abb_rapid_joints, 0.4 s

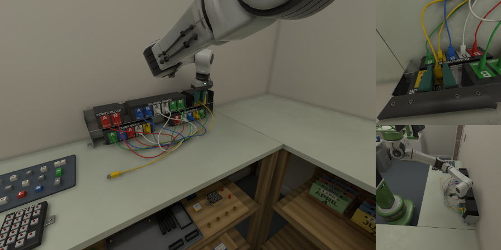R joints -11 69 80 66 -57 -82 -54, 901 -250 125, 21 0 -98, 0 100 0, 24. Torso joints 549. Base. Camera 167 245 419, 78 -44 -45, -51 -86 -3
MoveAbsJ [-11.0,68.8,80.2,65.7,-57.1,-82.4,-53.6], vmax, fine, tool0;
g_MoveTo 23.7;
Set_torso [549.1];
Set_base [0.0,0.0,0.0];

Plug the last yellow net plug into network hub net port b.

MoveAbsJ [-17.1,69.4,80.6,78.0,-57.2,-88.8,-63.2], vmax, fine, tool0;
Set_base [0.1,0.0,0.0];
